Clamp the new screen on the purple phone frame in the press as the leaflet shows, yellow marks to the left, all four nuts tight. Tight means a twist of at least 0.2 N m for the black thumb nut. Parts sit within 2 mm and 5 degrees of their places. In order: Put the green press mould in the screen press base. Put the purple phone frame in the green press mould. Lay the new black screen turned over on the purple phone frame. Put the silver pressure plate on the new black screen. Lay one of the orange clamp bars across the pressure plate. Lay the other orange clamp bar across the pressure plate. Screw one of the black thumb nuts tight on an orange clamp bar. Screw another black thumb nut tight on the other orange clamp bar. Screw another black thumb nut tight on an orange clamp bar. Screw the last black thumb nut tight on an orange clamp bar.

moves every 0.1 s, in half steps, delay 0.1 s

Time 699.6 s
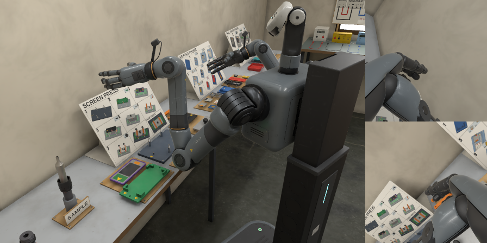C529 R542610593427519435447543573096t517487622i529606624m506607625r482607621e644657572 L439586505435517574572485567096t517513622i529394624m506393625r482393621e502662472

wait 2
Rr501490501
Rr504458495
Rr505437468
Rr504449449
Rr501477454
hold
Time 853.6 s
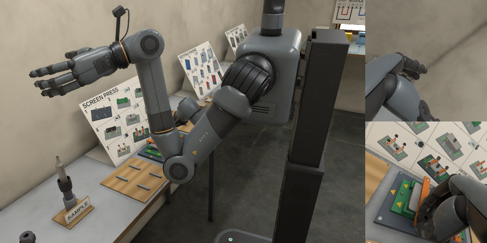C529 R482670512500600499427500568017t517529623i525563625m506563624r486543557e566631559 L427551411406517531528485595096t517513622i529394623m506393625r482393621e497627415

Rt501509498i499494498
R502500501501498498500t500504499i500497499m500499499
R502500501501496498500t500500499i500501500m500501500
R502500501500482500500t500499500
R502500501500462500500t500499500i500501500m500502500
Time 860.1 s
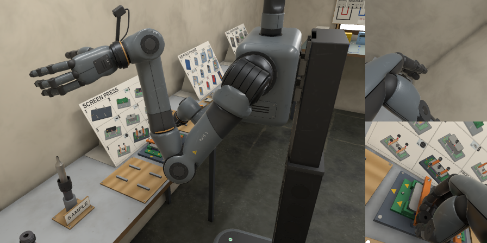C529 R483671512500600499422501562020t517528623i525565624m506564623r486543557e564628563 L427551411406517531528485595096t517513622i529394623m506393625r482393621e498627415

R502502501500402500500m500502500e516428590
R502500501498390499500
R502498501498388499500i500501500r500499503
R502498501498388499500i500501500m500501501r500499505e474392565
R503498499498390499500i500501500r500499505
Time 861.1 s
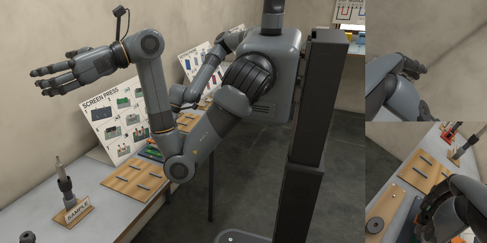C529 R484671512501600500448500415026t517526623i525568624m506568624r487541564e549582590 L427551411406517531528485595096t517513622i529394623m506393625r482393621e498627415

R500500500499440497500r500500502
R503500499499440497500e479526482
R501498496499430497500
R503500499501410498500
R499498497500394500500
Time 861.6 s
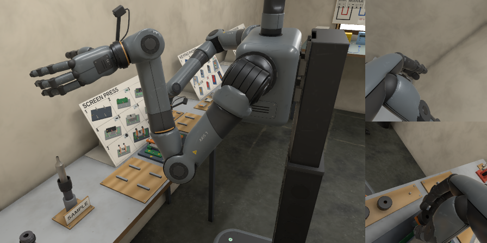C529 R484671512500600500513500401027t517525623i525568625m506569624r487540567e537583583 L427551411406517531528485595096t517513622i529394623m506393625r482393621e498627415

R499498497499388497500
R499498497501388498500e428508425
R499498497503388499500
R498498499503388499500e442496423
R498500499502388501500e450482430
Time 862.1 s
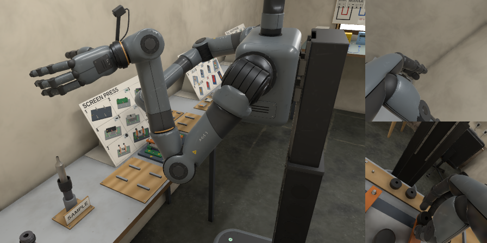C529 R483671512501600499593499463027t517525623i525568625m506569624r487540567e520585564 L427551411406517531528485595096t517513622i529394623m506393625r482393621e498627415

R498500499502408501500
R500498500503452499500
hold
hold
hold
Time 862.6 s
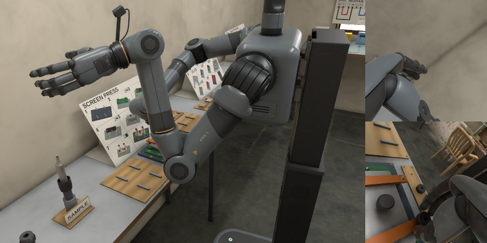C529 R483670512501600500599499515027t517525623i525568625m506569624r487540567e516583557 L427551411406517531528485595096t517513622i529394623m506393625r482393621e498627415

R499500497499502502500t500504500i500496500m500495500
R499500497499506502500
R500500500500522500500i500495500m500495500
R502500501500542500500t500503499i500498499m500499499e509500518
R502500501500572500500t501515496i500494498m500494497r500500498
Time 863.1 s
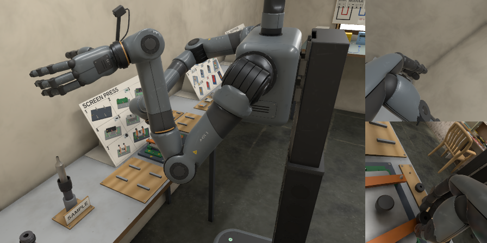C529 R483671512501600500600499502021t517527623i525565625m506564625r487540567e517583560 L427551411406517531528485595096t517513622i529394623m506393625r482393621e498627415

R502500501500598500500t503525491i499489496m500490495r500500497e536502557
R502500501500610500500t504527490i499488496m500489495
R504500501498612499500t504527490i499487496m500488495r500500497e559496575
R504500501497612501500r500500497
R502500501499610502500t504526491r500500497e569480570
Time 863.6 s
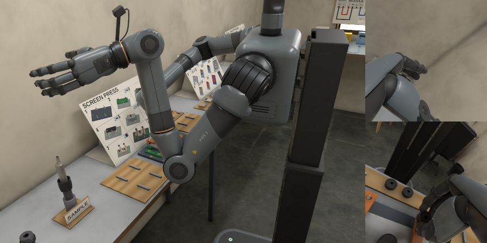C529 R483671512501600500568500427016t516530622i525564624m506563623r487540563e527584573 L427551411406517531528485595096t517513622i529394623m506393625r482393621e498627415

R502500501500602500500t505524491m500489496r500500497
R502500501500594500500t505523492i499488496e543464540
R500500500499582502500t504521492m500490496r500501497e528452529
R500500500497566503500t504519494i499489497
R502500501497556501500m500491497r500501498
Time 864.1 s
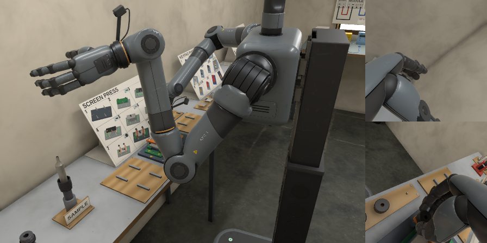C529 R483671512501600501476501403016t517530623i525564624m506563624r487541558e541574587 L427551411406517531528485595096t517513622i529394623m506393625r482393621e498627415

R503500499498552499500t503518494i499490497m500492497r500501499e555546523
R503502497500556500500t502517495r500501499
R503502499499568502500i499491497m500493497r500501499
R503502499499578502500t503517495
R503502499502588501500
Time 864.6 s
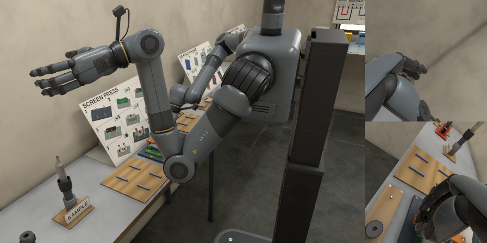C529 R483671512501600499432500427017t517530623i525563624m506563624r486543557e555588591 L427551411406517531528485595096t517513622i529394623m506393625r482393621e498627415

R501502498502600501500
R500502500501610503500
R500500500501614503500
R498502499502614501500
R498502499503612499500t503518494e479582394
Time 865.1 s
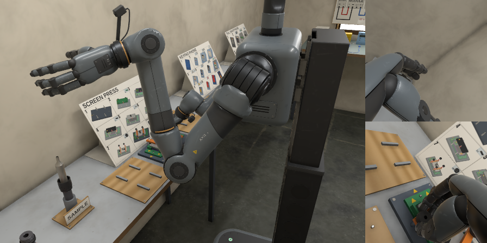C529 R483670512500600498401500513017t517530623i525564624m506563624r486543556e567617577 L427551411406517531528485595096t517513622i529394623m506393625r482393621e498627415

R500500500503588499500
R502500501503542499500
R501500503
Rt507519494m500491497
hold
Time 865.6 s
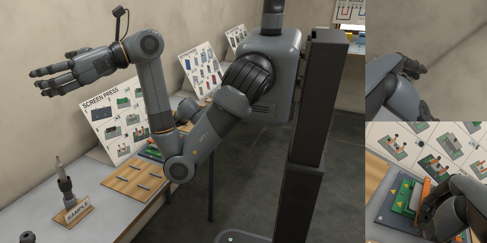C529 R482671511500600499426501567017t514530623i525563624m506564624r486543556e564630560 L427551411406517531528485595096t517513622i529394623m506393625r482393621e498627415

R501500503500498500500t504510498i500496499m500495499
R501500503500490500500t499500500i500499500m500500499
R501500503500466500500t499499500i500501500m500501500
R501500503501432498500t500499500i500502500m500502500e511454572
R502500501501408498500t500499500m500502500
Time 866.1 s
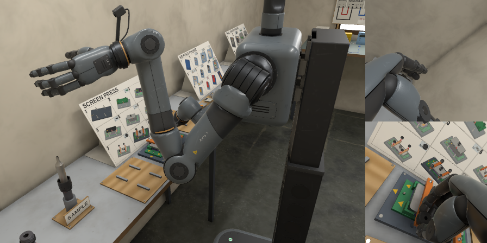C529 R483671511500600499414500552020t514528623i525565624m506565624r486543556e566625569 L427551411406517531528485595096t517513622i529394623m506393625r482393621e498627415

R502500501500400500500
R502500501498398499500e503414579
R502498501498396499500
R502498501498398499500
R502498501498402499500
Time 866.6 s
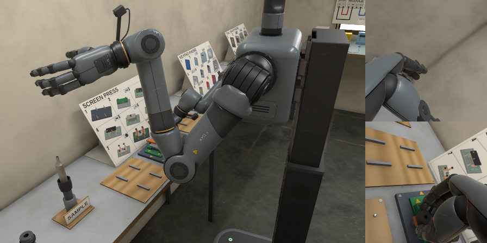C529 R483671512501600501405501469023t514527623i525566624m506566624r486543556e566607585 L427551411406517531528485595096t517513622i529394623m506393625r482393621e498627415

R499496502496424499500i500499499e437402523
R497496501496460501500
hold
hold
hold
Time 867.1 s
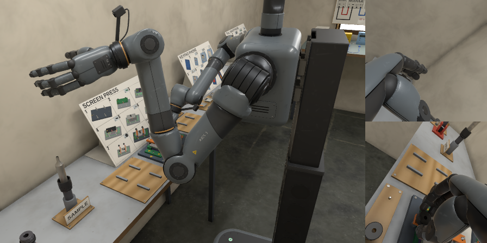C529 R483671512500600499435500424023t514527623i525566624m506567624r486543556e556589591 L427551411406517531528485595096t517513622i529394623m506393625r482393621e498627415

R502500501501500498500t503505500i500498501m500496501r500497511
Ri500503501
R501498498t502505500m500499500
R503500499500504500500t501506498i500498499m500498498r500501502
R503500499500526500500t502517495i499491498m500492496r500501498
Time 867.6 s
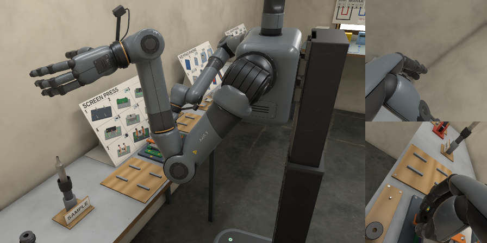C529 R483670512501600500435500424021t516529624i525568625m506565625r487540567e556589591 L427551411406517531528485595096t517513622i529394623m506393625r482393621e498627415

R501500498500550500500t503525491i499487497m500487495r500500497
R499498497500562500500t505528489i499487496m500485494r500500497
R498498499500562500500r500500497
R498498499502562501500t508528489i499487496m500485494r500500497e526560473
R497498501502564501500r500500497
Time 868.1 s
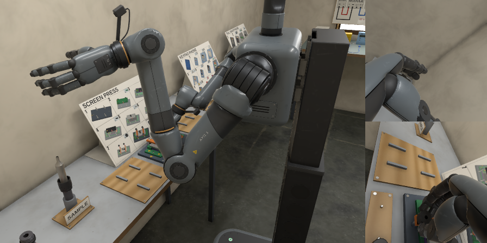C529 R483670511502600499407501463016t512531623i525564624m506565624r487541563e566606586 L427551411406517531528485595096t517513622i529394623m506393625r482393621e498627415

R497498501501564503500t509528489r500500497
R497498501501558503500
R499498502502536501500t511528489i499490497r500501497e498526476
R501498504500514500500 L499500502
L499500504
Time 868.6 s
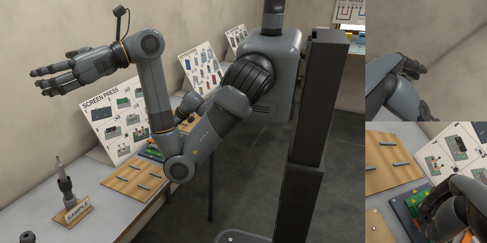C529 R483670511500600499400501507016t510531623i525563624m506565625r487541559e567616578 L427551411406517531528485595096t517513622i529394623m506393625r482393621e498626415

Rt513528489r500501499
Rt510522493i499492497m500488495
R499500504502494501500t503508498i500497499m500496498
R501500504502480501500t499500500i500501500m500501500r500499501
R501502504501448498500t499499500m500502500
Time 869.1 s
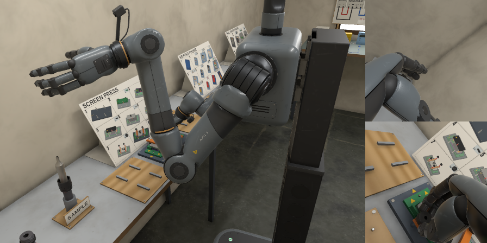C529 R483670511500600499400500504018t511530623i525564624m506565624r487542557e568614580 L427551411406517531528485595096t517513622i529394623m506393625r482393621e498626415

R499502502501418498500t499499500i500501500m500502500 L502500501
R501502503500406500500t499498499i500502500m500503500e465406552
R502500501498410499500m500502500
R500498500498444499500i500501500
R500496500498480499500t500499500 L499500497
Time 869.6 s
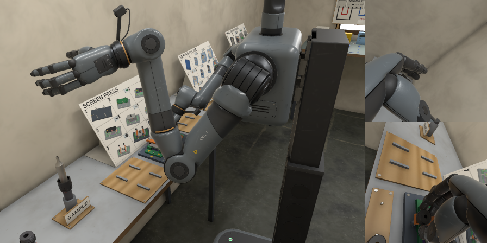C529 R483671512501600500419501441024t510528622i525567624m506568625r487541558e561597589 L427551412406517531528485595096t517513622i529394623m506393625r482393621e498627415

Rt502498501m500499500r500500502
Rt504499501i500499500r500499505
Rt506502501i500498500m500497500r500499509
R500500500498498499500t505505500i500496500m500495500
R501500498t503505500i500496500m500495500r500500504
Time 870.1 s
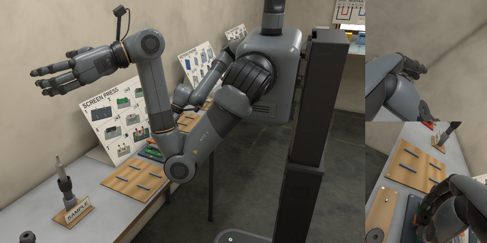C529 R483670512501600500425500434024t514526623i525567624m506567625r487540563e559593590 L427551411406517531528485595096t517513622i529394623m506393625r482393621e498627415

Rt501502500i500501500m500498500
R503500499499500502500t501510498i500496499m500496498r500500499
Rt502521493i499491497m500491496r500500497
R501500498500502500500t503526490i499487496m500488494
R499500497500518500500t503526490m500487494r500500497
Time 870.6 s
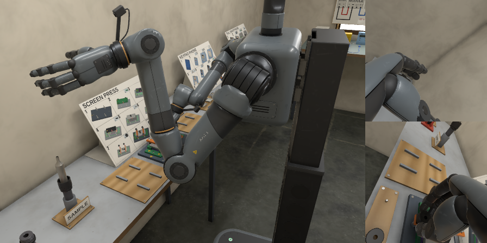C529 R483670512500600499425499434017t516531623i525565624m506564625r487540565e559593590 L427551411406517531528485595096t517513622i529394623m506393625r482393621e498627415

R499498497500534500500t504526490i499487496m500487494r500500497
R499498497500540500500r500500497
R498500499500542500500r500500497
R498498499500544500500
R497498501502544501500t509527489i499490496m500486494r500501497
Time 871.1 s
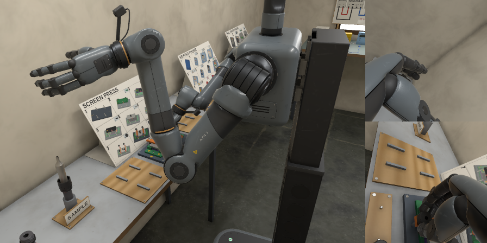C529 R483670511501600498408500461016t511531623i525562624m506565624r487540560e566605586 L427551411406517531528485595096t517513622i529394623m506393625r482393621e498627415

R497500501502542501500
R497500503502542501500
R499498504500544500500t513527490i499491497m500485494r500501498e503534473
R499498504500542500500 L499500504
R500498500500526500500t513527490i499488496m500488495r500501499
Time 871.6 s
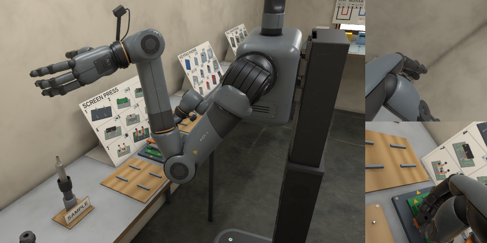C529 R483670512500600499400500500015t511531622i525564624m506562624r487542557e568615579 L427551411406517531528485595096t517513622i529394623m506393625r482393621e498627415

R499498496 L501500498
Rt513527490i499486496m500491496r500501500
hold
Rt514527489m500492496
R500500494
Rt510521493i499489496m500494497
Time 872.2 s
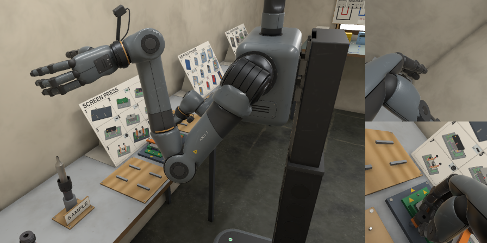C529 R483670512500600499400500508015t513531623i525565624m506560623r486543557e568616578 L427551411406517531528485595096t517513622i529394623m506393625r482393621e498627415

R500498494t503508498i500496499m500498499
Rt499500500i500501500m500501500
R500496494t499499500m500501500
R502494494500496500500t500499500i500502500m500502500
R502486494500482500500t501498500i500502500m500502500
R501476496500466500500t502495500i500505500m500505500r500499502
R504470499500458500500t504495500i500503500m500505500r500499505
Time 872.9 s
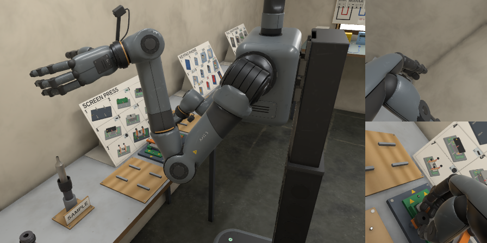C529 R483669512500600499400500502021t511528623i525567625m506564624r486543557e568615580 L427551411406517531528485595096t517513622i529394623m506393625r482393621e498627415

R516466503498458499500t504497500i500501500m500505501r500497506e503444541
R552472509498480499500r500498506e533456534
R583486511500502500500t502501501r500499505e566478525
R587514511500510500500 L504498501
R571540509501510498500r500500502
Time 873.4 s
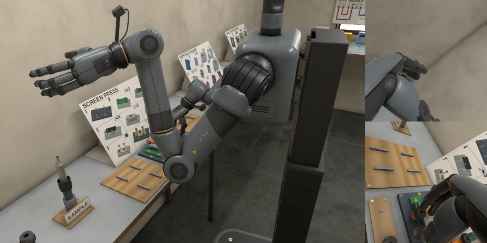C529 R493662513500600499402499479029t516524623i526570625m506569624r487540564e575604588 L427551411406517531528485595096t517513622i529394623m506393625r482393621e498627415

R539550505
R511548499 L496502499
R501530498
hold
R500500500
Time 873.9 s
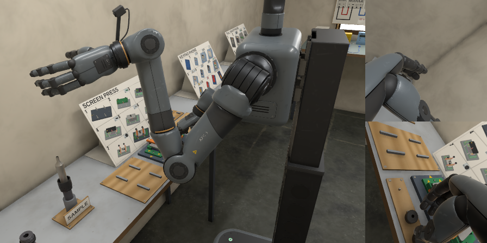C529 R502672514500600499401500483028t516524624i526569625m506569624r487540566e584608587 L427551411406517531528485595096t517513622i529394623m506393625r482393621e498627415

hold
hold
hold
hold
R498500499
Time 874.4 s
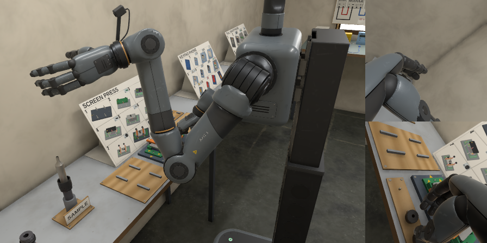C529 R502672514500600499401500483028t516524624i526569625m506569624r487540566e584608587 L427551411406517531528485595096t517513622i529394623m506393625r482393621e498627415

hold
hold
hold
R498504495500492500500
R497510490500484500500
R496516488500480500500
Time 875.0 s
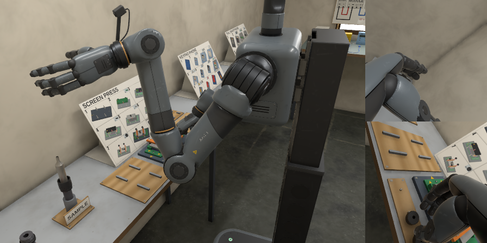C529 R502673513500600499402500479028t516524624i526569625m506569624r487540566e583608587 L427551411406517531528485595096t517513622i529394623m506393625r482393621e498627415

R494522487500480500500
R495530490500486500500
R499534496
R503522499500498500500
hold
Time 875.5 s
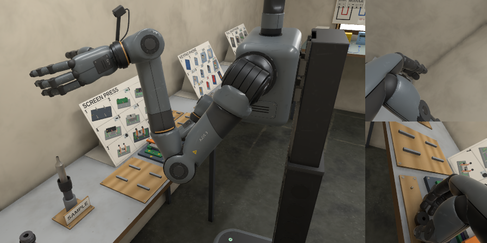C529 R501680511501600500406500467028t516524624i526569625m506569624r487540566e580609586 L427551411406517531528485595096t517513622i529394623m506393625r482393621e498627415

R500500500
hold
Rt500504500i500498500m500497500
Rt500506500i500495500m500495500
Rt500506500m500495500
Rt500506500i500495500m500495500
Rt501506498i500498499m500498499
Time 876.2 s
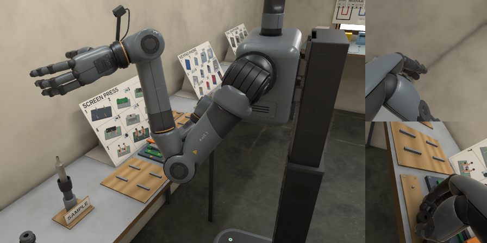C529 R501680511500600500406500467021t516528624i525566625m506566625r487540566e580609586 L427551411406517531528485595096t517513622i529394623m506393625r482393621e498627415

Rt502516495i499493498m500494497r500501498
Rt503526490i499488496m500489495r500500497
Rt503528489i499485496m500487495
R500496500i499484495r500500497
R497472501500496500500t503519493i499487496m500490496r500500497e491478514
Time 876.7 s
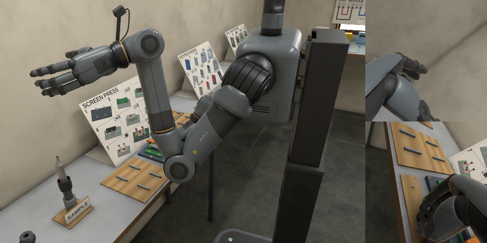C529 R501680511500600500406500467017t516532623i525566625m506564624r487540564e580609586 L427551411406517531528485595096t517513622i529394623m506393625r482393621e498627415

R492444504500488500500t503518494i499488496m500491496r500500497e481458525
R473426510500464500500r500500497e457422540
R457426515500440500500i499489497
R452450515498434499500t503522492i499488496m500490496r500501497
R454480516498436499500t503524491i499486496m500489496
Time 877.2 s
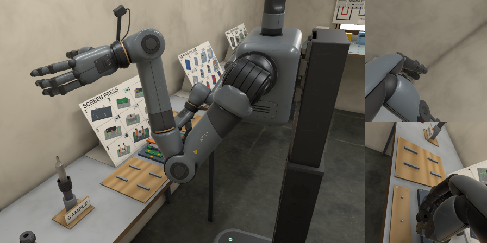C529 R496666513500600500418500443017t516531623i525566625m506564624r487540559e571593593 L427551411406517531528485595096t517513622i529394623m506393625r482393621e498627415

R456494517500440500500t504527490i499485495m500488495 L501500498
R456496517500444500500r500501499e412420485
R459496515500448500500e431450480
R462498512500450500500r500501499e448492478
R459500514501442498500e458532475
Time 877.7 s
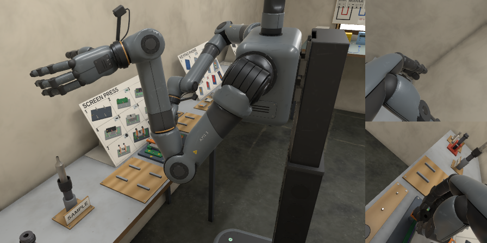C529 R484664517500600500465500406016t516532623i525566625m506564624r487542557e548573591 L427551411406517531528485595096t517513622i529394623m506393625r482393621e498627415

R449498519501426498500e445546462
R442498520501414498500e423544442
R439500519500408500500e411532425
R439500517500408500500e406524409
R441500518503412499500e409516395
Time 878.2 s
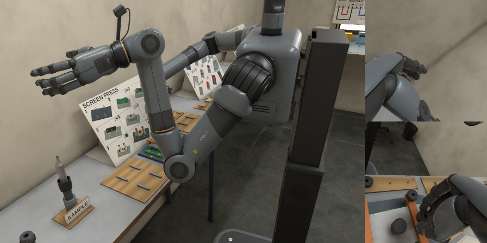C529 R469664523499600499539499408016t516532623i525566625m506564624r486542556e528583575 L427551411406517531528485595096t517513622i529394623m506393625r482393621e498627415

R450506517503426499500e424512394
R468518512503450499500
R484522509504472501500
R494516506504488501500
R498506506t503524491m500489495 L501498504
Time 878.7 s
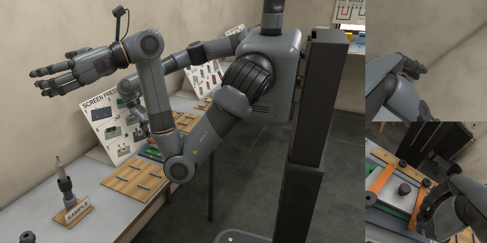C529 R459667526500600499578499438016t516532623i525566625m506564624r486542556e516587556 L427551411406517531528485595096t517513622i529394623m506393625r482393621e498627415

Rt502518494i499488497m500492497r500501500
R500500500502500501500 L501500498
hold
Ri499488496
R500500500
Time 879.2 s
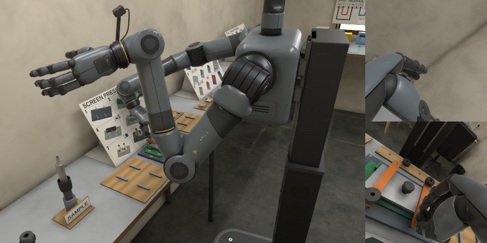C529 R459667526500600500579499438017t516531623i525566625m506564624r486543556e516587556 L427551411406517531528485595096t517513622i529394623m506393625r482393621e498627415

hold
R498504499500498500500
R497508497500496500500
R499510497
R500512500
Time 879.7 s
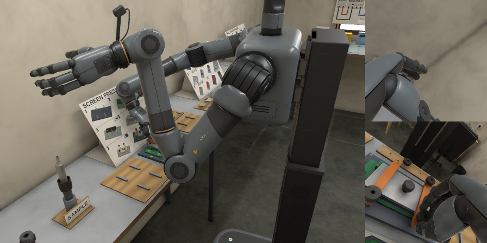C529 R459668526500600500580499440017t516531623i525566625m506564624r486543556e515587554 L427551411406517531528485595096t517513622i529394623m506393625r482393621e498627415

R500510500
Rt503520493i499488496
Rt503522492i499486496m500490496
Rt504525490i499484495m500489495
R499500502500502500500t504526490m500488495
R502500501500520500500
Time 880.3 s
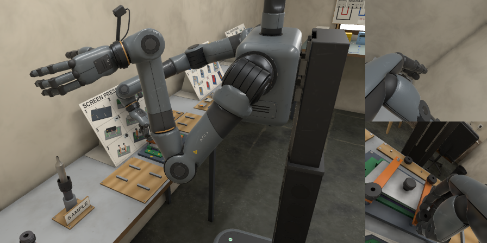C529 R459670525500600499580499440016t516532623i525566625m506563624r486543556e515588553 L427551411406517531528485595096t517513622i529394623m506393625r482393621e498627415

R506498500500546500500
R506498500500578500500t504523491i499485495m500490496e544494583
R504500501500602500500t505527490i499484495m500489496
R504500499500614500500e574484599
R504498499497614501500
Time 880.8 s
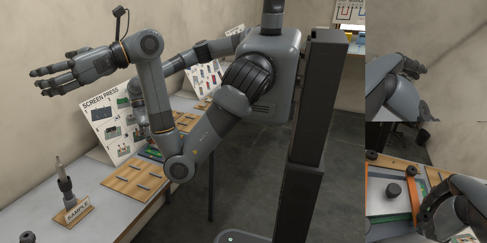C529 R459670526501600501526500404016t516531623i525566624m506563624r486543556e524587569 L427551411406517531528485595096t517513622i529394623m506393625r482393621e498627415

R503498499497596501500
R501500498497572501500e533458539
R501500498500562500500
R500500500500558500500
R501500498499554502500e518476517
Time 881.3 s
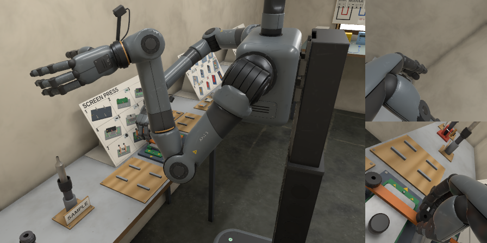C529 R460670526501600500450501413016t516531623i525566625m506563624r486543556e536578583 L427551411406517531528485595096t517513622i529394623m506393625r482393621e497627416

R501500498497550501500e526514515
R501500496498548499500
R501500496500550500500
R501500496500560500500
R501500496500584500500
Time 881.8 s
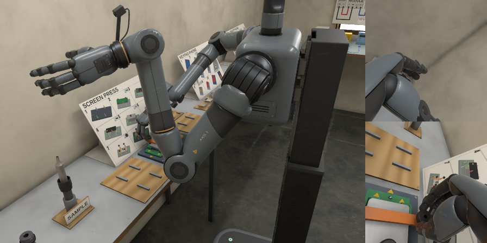C529 R460670526501600500415501447016t516531623i525565625m506563624r486543556e544583587 L427551411406517531528485595096t517513622i529394623m506393625r482393621e498627415

R499500497500604500500e532600473
R499500497501614503500
R496500499501616503500e483580437
R496500499500616500500
R496500501503618499500e455560410
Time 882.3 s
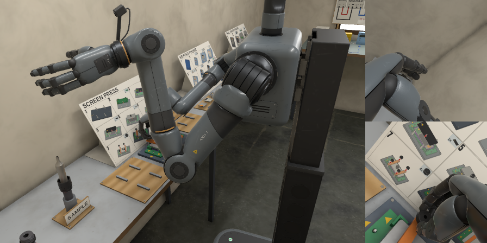C529 R460670525500600498414501552016t515531624i525565624m506562624r486543556e548611574 L427551411406517531528485595096t517513622i529394623m506393625r482393621e498627415

R496500501503618499500
R496500501503610499500
R497500501503582499500t507528489i499486495m500491496e463522422
R499500502501558498500
R499500502501548498500
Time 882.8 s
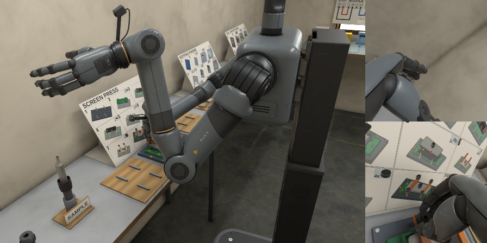C529 R459670525499600499479501598016t515530624i525564624m506562624r486543556e539620555 L427551411406517531528485595096t517513622i529394623m506393625r482393621e498627415

R497500501501546498500e466486469
R496500501501554498500e437440504
R497500503499572497500e418410510
R498500506499586497500e427416490
R498498506499564496500e456448481
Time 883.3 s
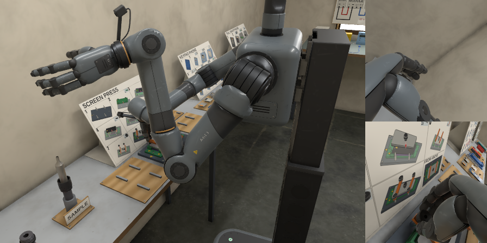C529 R459670525499600499535501594016t515531623i525565624m506563624r486543556e526610551 L427551411406517531528485595096t517513622i529394623m506393625r482393621e498627416

R501498504499528496500
hold
L500498506
hold
R500500506t506525491i499486495
